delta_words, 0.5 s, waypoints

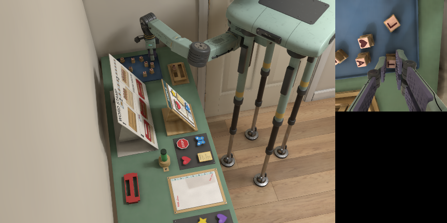R -159 1479 1563, 0 100 0, -2 0 100, 15. Base. Camera 2316, -4 79 62, 100 5 0

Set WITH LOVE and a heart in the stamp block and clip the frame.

R right 2 up 46 near 3 cw 3 close 6 B500500500
